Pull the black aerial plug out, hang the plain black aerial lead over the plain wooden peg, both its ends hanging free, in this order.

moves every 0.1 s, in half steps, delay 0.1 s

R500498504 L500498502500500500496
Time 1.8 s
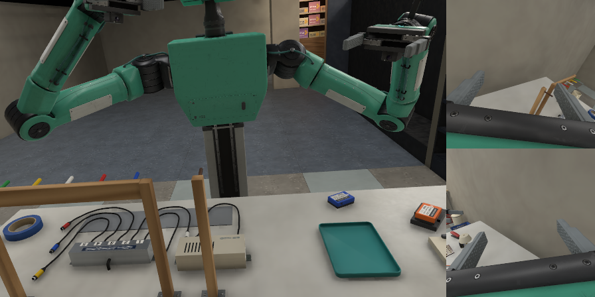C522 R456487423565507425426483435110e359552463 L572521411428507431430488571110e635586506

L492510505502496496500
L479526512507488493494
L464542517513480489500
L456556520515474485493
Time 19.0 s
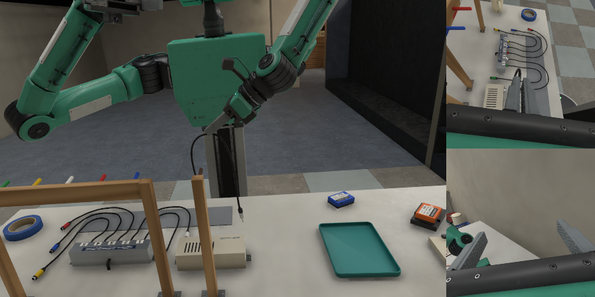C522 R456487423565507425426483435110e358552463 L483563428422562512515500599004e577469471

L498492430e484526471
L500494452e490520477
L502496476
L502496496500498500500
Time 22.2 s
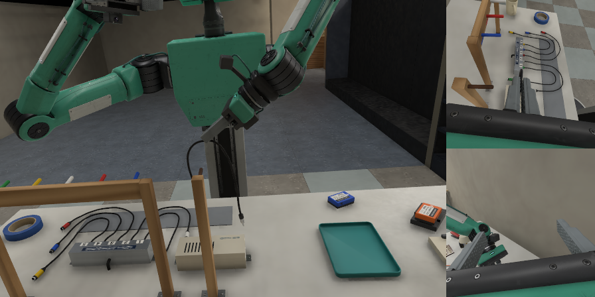C522 R456487423565507425426483435110e358552463 L483561414422562510513500599004e574472467

L502504482
L497512460
L495518441e481544460
L494520433e482550458
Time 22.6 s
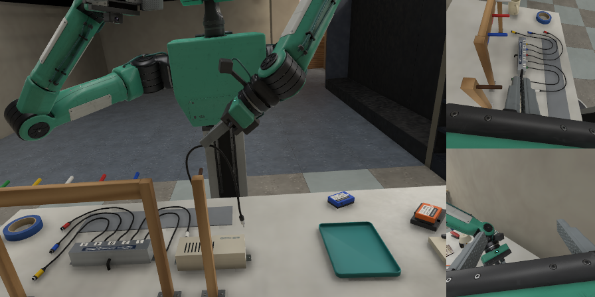C522 R456487423565507425426483435110e358552463 L482564406422562510513500599004e571477463

L495524445
L497524464
L500524482
L503522494
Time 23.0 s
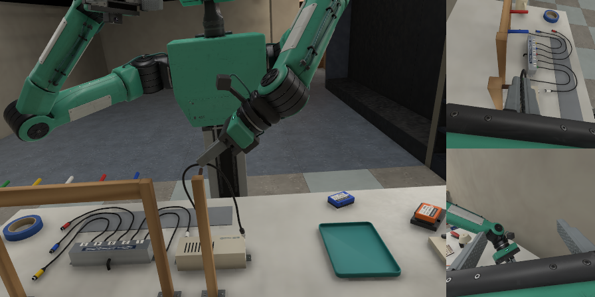C522 R456487423565507425426483435110e359552462 L481569397422562510513500599004e568484457

L502514498
hold
hold
hold
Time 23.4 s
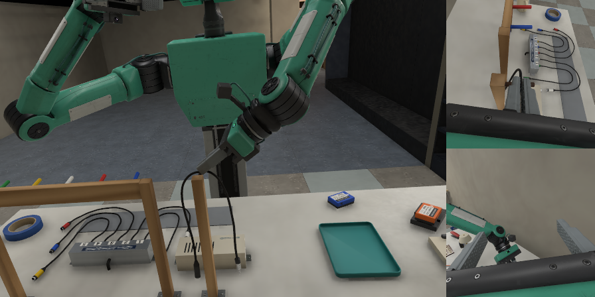C522 R456487423565507425426483435110e358552463 L481571396422562510513500599004e568486456

hold
hold
hold
hold
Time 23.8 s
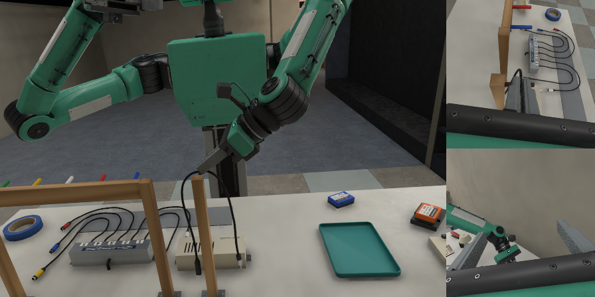C522 R456487423565507425426483435110e358552463 L481571396422562510513500599004e568486456

hold
hold
hold
hold
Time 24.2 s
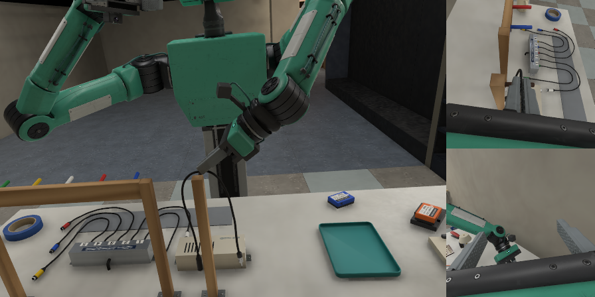C522 R456487423565507425426483435110e358552463 L481571396422562510513500599004e568486456

hold
hold
hold
hold
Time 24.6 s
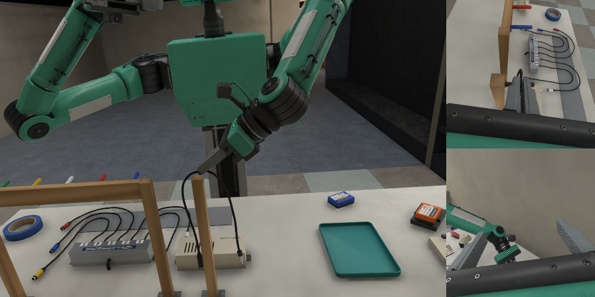C522 R456487423565507425426483435110e358552463 L481571396422562510513500599004e568486456

hold
hold
hold
hold
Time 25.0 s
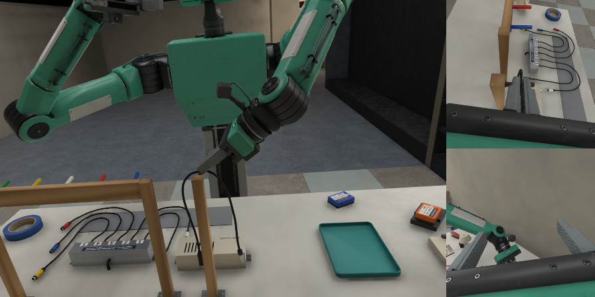C522 R456487423565507425426483435110e358552463 L481571396422562510513500599004e568486456

hold
hold
hold
hold
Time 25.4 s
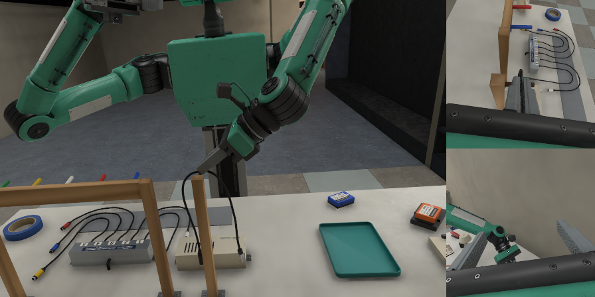C522 R456487423565507425426483435110e358552463 L481571396422562510513500599004e568486456

hold
hold
hold
hold
L502498502500500500510
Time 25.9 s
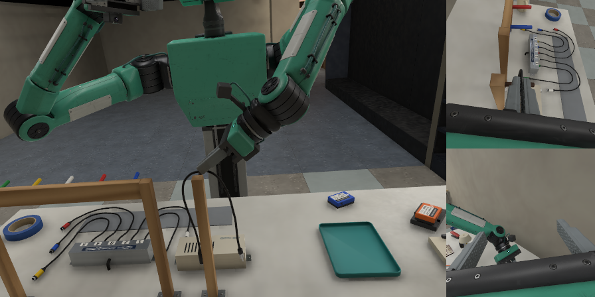C522 R456487423565507425426483435110e358552463 L481571396422562510513500599004e568486456

hold
hold
hold
L504496504
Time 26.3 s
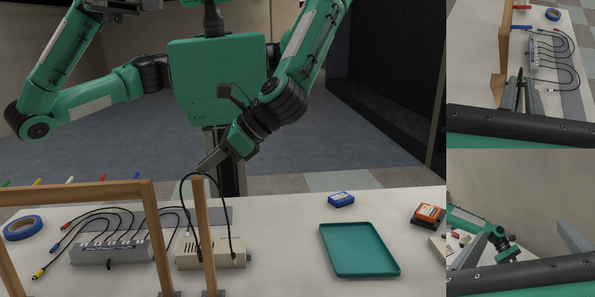C522 R456487423565507425426483435110e358552463 L481571396422562510513500599014e568486456

L510482503
L518464502498500502509
L523452510e523482516
L528450523500500500517e528474525
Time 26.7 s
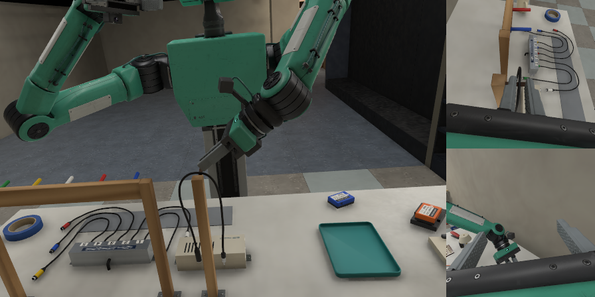C522 R456487423565507425426483435110e359552462 L483568396422562510512500599022e569484457

L532452545e535464535
L534454567500500500515e542458546
L534458575e546458550
L532462571500500500506e544466546
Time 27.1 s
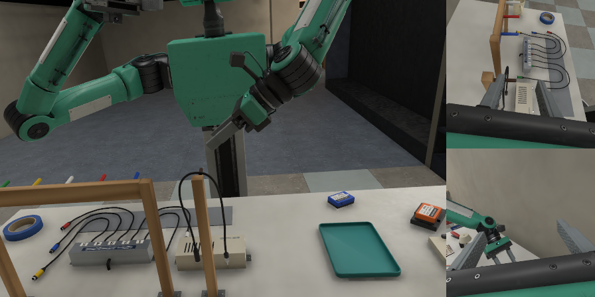C522 R456487423565507425426483435110e358552463 L490557407422562509512501599054e580473469

L525470554e535476537
L519480538e522488524
L510490519
L503496508
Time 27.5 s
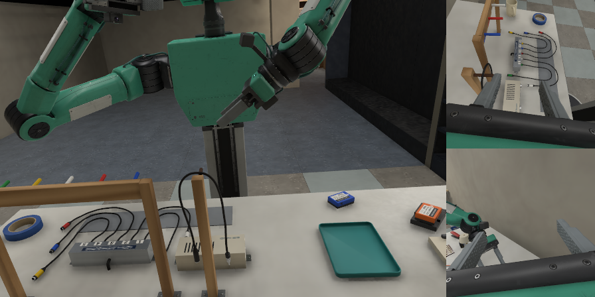C522 R456487423565507425426483435110e358552463 L494551417422562509512501599060e586469476

hold
hold
hold
hold
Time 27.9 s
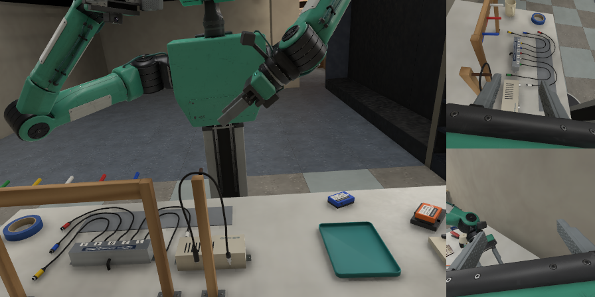C522 R456487423565507425426483435110e359552462 L494551417422562509512501599060e586469476

hold
hold
hold
hold
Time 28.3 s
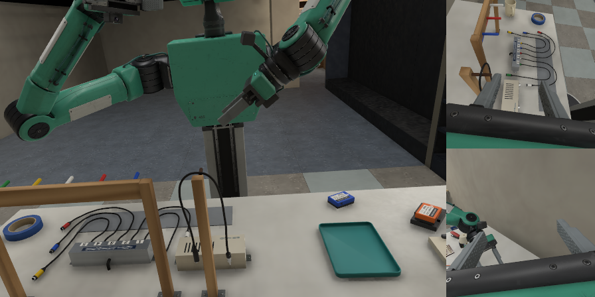C522 R456487423565507425426483435110e359552462 L494551417422562509512501599060e586469476

hold
hold
hold
hold
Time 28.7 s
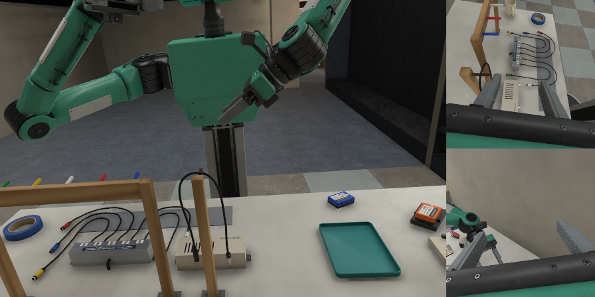C522 R456487423565507425426483435110e359552462 L494551417422562509512501599060e586469476

done
